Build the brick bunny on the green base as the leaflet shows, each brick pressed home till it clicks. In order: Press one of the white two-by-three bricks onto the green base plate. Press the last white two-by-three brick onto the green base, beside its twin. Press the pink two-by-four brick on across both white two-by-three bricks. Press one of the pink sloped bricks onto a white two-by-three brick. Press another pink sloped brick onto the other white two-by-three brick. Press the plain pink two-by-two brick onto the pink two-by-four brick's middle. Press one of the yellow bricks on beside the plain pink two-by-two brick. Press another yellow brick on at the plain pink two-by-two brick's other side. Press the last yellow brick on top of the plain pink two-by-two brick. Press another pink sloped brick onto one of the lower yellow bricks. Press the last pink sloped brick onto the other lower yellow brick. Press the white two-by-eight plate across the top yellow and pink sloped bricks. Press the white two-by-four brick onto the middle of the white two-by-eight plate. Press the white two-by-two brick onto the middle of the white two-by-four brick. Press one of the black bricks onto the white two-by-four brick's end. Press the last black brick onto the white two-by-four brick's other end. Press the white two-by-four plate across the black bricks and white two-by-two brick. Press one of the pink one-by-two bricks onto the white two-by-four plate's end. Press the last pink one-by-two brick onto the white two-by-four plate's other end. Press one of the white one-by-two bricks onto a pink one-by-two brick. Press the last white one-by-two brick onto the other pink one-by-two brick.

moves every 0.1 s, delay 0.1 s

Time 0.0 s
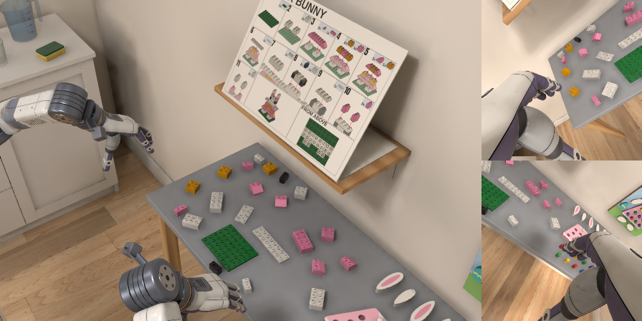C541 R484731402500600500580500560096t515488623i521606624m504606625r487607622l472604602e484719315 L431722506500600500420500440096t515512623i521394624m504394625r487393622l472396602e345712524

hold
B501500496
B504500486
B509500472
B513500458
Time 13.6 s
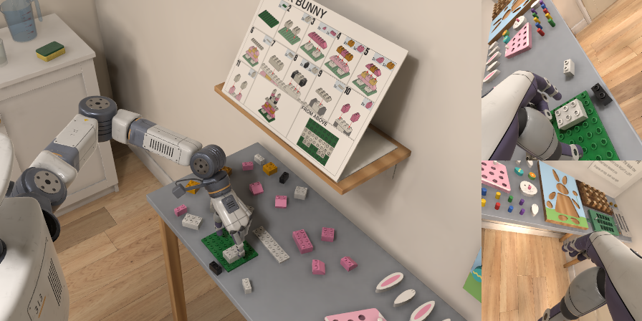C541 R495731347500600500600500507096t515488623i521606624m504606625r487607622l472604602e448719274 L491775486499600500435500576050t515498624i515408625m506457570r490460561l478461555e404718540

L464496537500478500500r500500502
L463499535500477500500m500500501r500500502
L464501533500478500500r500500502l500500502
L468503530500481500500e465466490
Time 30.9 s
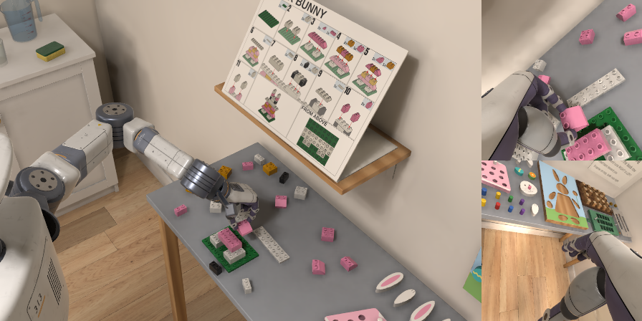C541 R495731347500600500600500507096t515488623i521606624m504606625r487607622l472604602e448719274 L501766491501600500417501444016t515476624i516435625m507455562r490458556l478458551e420722535

L497507478
L499509491
hold
hold
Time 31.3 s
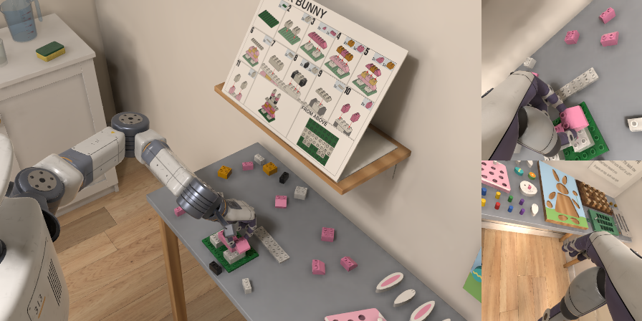C541 R495731347500600500600500507096t515488623i521606624m504606625r487607622l472604602e448719274 L499768480500600500419500442016t515476624i516435625m507455562r490458556l478458551e428726531

L500500500
hold
L500501500
L500505501500499501500
L500509502501498501500
L499512502
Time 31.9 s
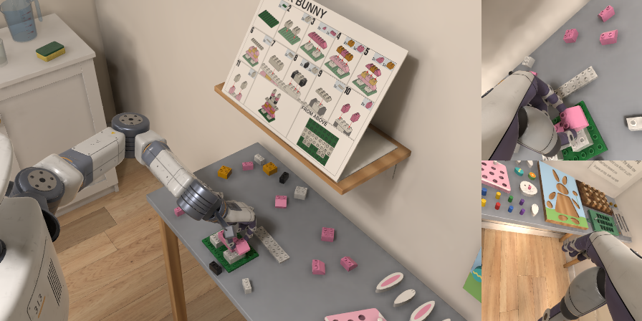C541 R495731347500600500600500507096t515488623i521606624m504606625r487607622l472604602e448719274 L499769480499600500419500441016t515476624i516435625m507455562r490458556l478458551e428726531

L497512502
L498510502
L499507501
L501504501
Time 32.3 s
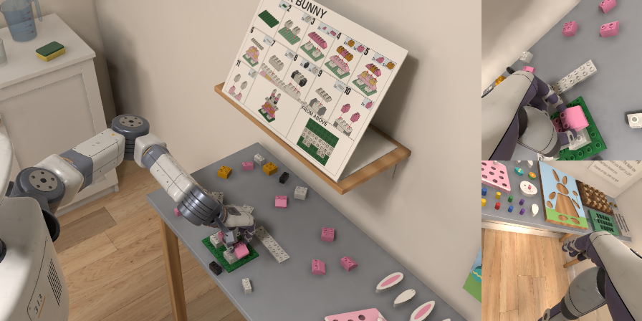C541 R495731347500600500600500507096t515488623i521606624m504606625r487607622l472604602e448719274 L499773481499600501420500440016t515476624i516435625m507455562r490458556l478458551e427728531

L502502501
L500501500
L498501499
hold
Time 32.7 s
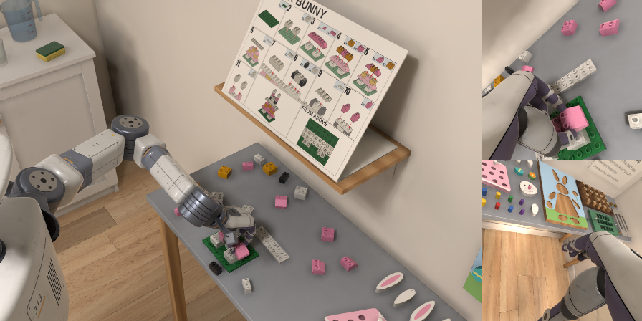C541 R495731347500600500600500507096t515488623i521606624m504606625r487607622l472604602e448719274 L499774481499600501420500440016t515476624i516435625m507455562r490458556l478458551e427728531

L501502500
L501506500
L500509500
L500509500
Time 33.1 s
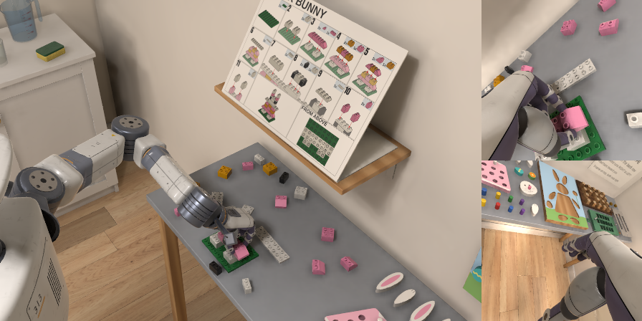C541 R495731347500600500600500507096t515488623i521606624m504606625r487607622l472604602e448719274 L499775481499600501420500440016t515476624i516435625m507455562r490458556l478458551e427728531

L500506500500500501500
hold
hold
hold
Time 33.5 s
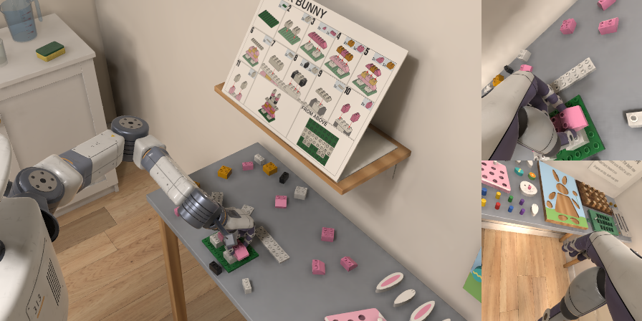C541 R495731347500600500600500507096t515488623i521606624m504606625r487607622l472604602e448719274 L499775481499600501420500440016t515476624i516435625m507455562r490458556l478458551e427729531

L500504500t502489497i502511497
L500501500t500501500i500501500
L500500500t500502500i500498500
L500498499t500504500i500496500
L501492499500501500500t500509500i500488500m500501503r500501502l500501501
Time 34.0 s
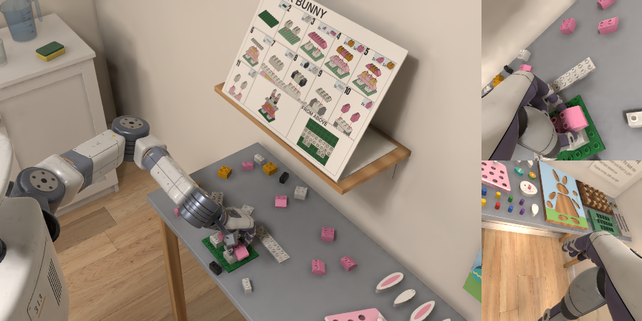C541 R495731347500600500600500507096t515488623i521606624m504606625r487607622l472604602e448719274 L499775481498600501420499440019t515478624i516433625m507455562r490458556l478458551e427729531

L504486499501503500500t500516500i500481500m500501507r501503503l500501504
L515485499502510501500t500511500i500486500m500501509r500501506l500501503
L528488497503518501500t500505500r500501504l501501505
L538492496504523502500m500500505r500500503
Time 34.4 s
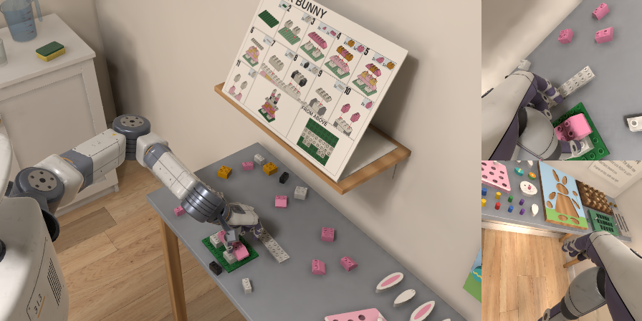C541 R495731347500600500600500507096t515488623i521606624m504606625r487607622l472604602e448719274 L503770480498600503414500448040t515491624i516416625m507457570r490460561l478460554e429727531

L541496495504526502500r500500502l500500503
L541499494504527501500i499500500r500500502l500500502e515497492
L540502493505528500500r500500502e515496492
L539504493505528499500r500500502
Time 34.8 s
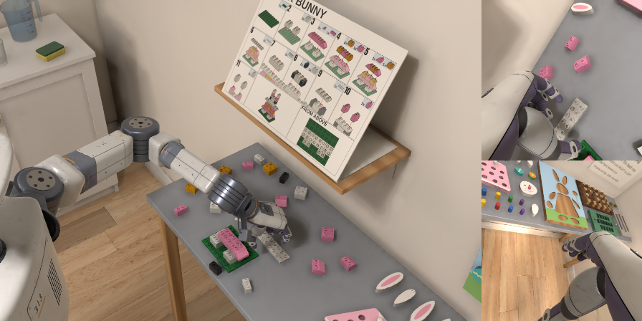C541 R495731347500600500600500507096t515488623i521606624m504606625r487607622l472604602e448719274 L519769479497599510401499483040t515491624i515415625m507457574r490460564l478460558e435726528

L537506493505528499500r500500502l501500501
L537508493505528499500
L537508494504528498500l500501501
L538507494504527497500
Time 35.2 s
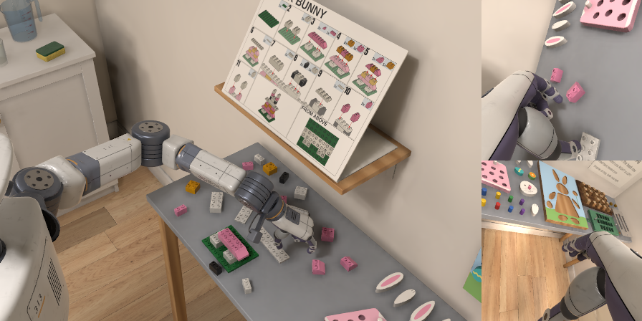C541 R495731347500600500600500507096t515488623i521606624m504606625r487607622l472604602e448719274 L535771476503598518403499523040t515491624i515416625m507457574r490460566l479460559e442726523

L538506495504527497500
L539504496504528497500
L541503497504528496500l501500500
L542502498504527496500
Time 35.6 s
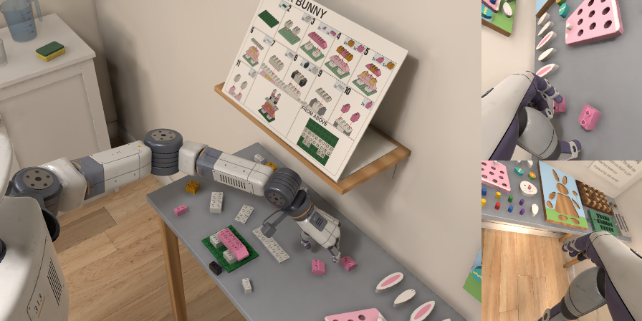C541 R495731347500600500600500507096t515488623i521606624m504606625r487607622l472604602e448719274 L552773475514597520419500559040t515491624i515416625m507457574r490460566l478461560e451727515

L540502499504525496500
L529504500502518497500
L515508501501511498500
L505506502501505498500
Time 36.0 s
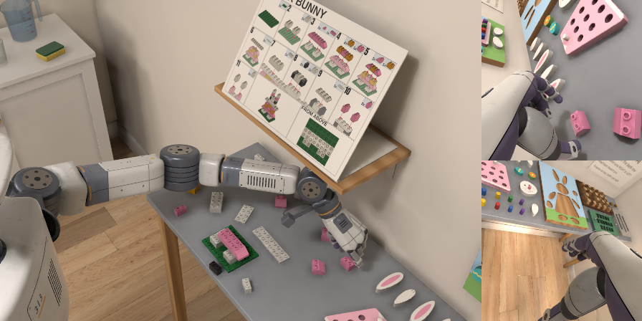C541 R495731347500600500600500507096t515488623i521606624m504606625r487607622l472604602e448719274 L567775474523596517441500581040t515491624i515416625m507457574r490460566l479461560e463727501

L501503501
hold
hold
L500509501t500494500i500506500
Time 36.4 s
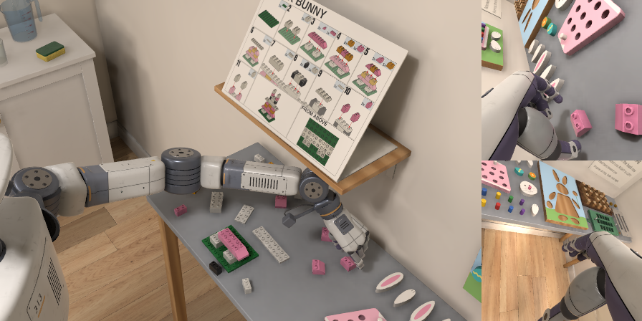C541 R495731347500600500600500507096t515488623i521606624m504606625r487607622l472604602e448719274 L567776474526595517443500582040t515491624i515416625m507457574r490460566l479461560e464728499

L500517501t500488500i500512500
L500517500i500512500
L500509500500501500500t500490500i500512500
L500504500t500491500i501513500
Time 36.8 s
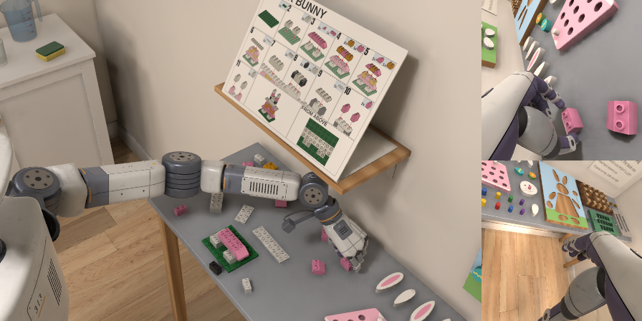C541 R495731348500600500600500507096t515488623i521606624m504606625r487607622l472604602e448719274 L567781475525595517443500582024t515480624i515427626m507457574r490460566l479461560e463730498

Lt500491500i501512500
Lt500496500i500502499
L500501500t501493498i501509497m500500499r500500499l500500499
Lt502484495i503517494m500500497r500500497l500500497
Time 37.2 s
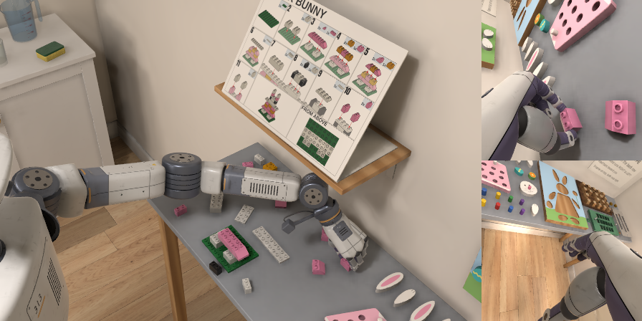C541 R495731347500600500600500507096t515488623i521606624m504606625r487607622l472604602e448719274 L567782474526595517444500583017t515476625i515433626m507457574r490460566l479461560e464730498

L500500500500499500500t502478493i504523492l501500497
L497493501500497500500m500500497r500500497e496494509
L491485503500494500500t502478494i503523492m500500497r500500497l501499497
L477480508500487500500m500500497
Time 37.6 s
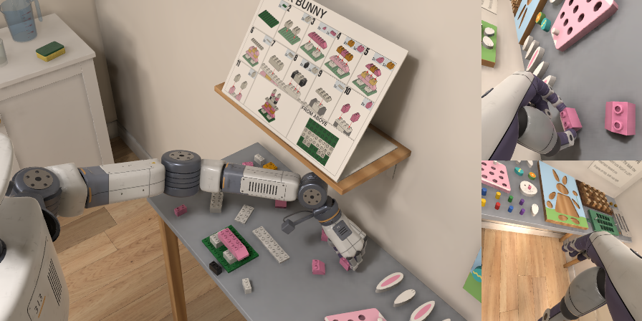C541 R495731347500600500600500507096t515488623i521606624m504606625r487607622l472604602e448719274 L567780475525595518441500581015t515475624i516434625m507456570r490460562l479461557e463729499

L463481511500481500500m500500497r500500497l500500498
L455485514500477500500m500500497r500499497l500500498
L452488513500474500500
L452490513499473501500m500500497r500499498l500499498
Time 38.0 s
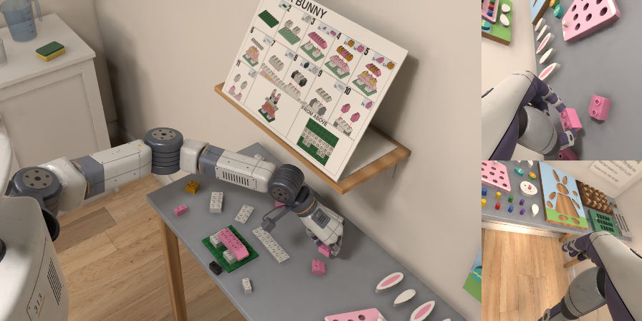C541 R495731348500600500600500507096t515488623i521606624m504606625r487607622l472604602e448719274 L551773480519595525421500562015t515476624i515435625m507456567r490460559l479460554e451726515

L452491512499472501500
L453492513499472501500
L453492513500472500500m500499498r500499499l500499499
L455493513500473500500
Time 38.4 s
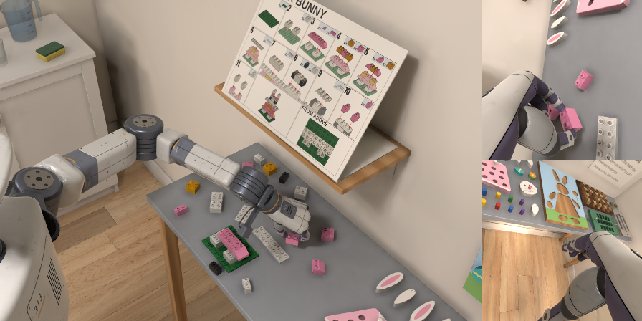C541 R495731347500600500600500507096t515488623i521606624m504606625r487607622l472604602e448719274 L531769485509595530404500527015t515476624i515435625m507456564r490459557l479460552e438724526

L455495512500473501500e483495511
L454495512500472502500r499499499l500499499e486494509
L454495513500472502500e488495507
L454495513500472501500
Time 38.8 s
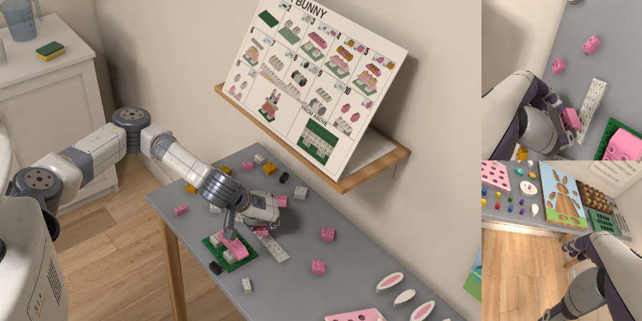C541 R495731347500600500600500507096t515488623i521606624m504606625r487607622l472604602e448719274 L511767490497595531401501488015t515476624i515435625m507455563r490458556l478458551e430722532

L453496514500472501500
L456498514500474501500
L460501514500477502500
L474506510500483502500
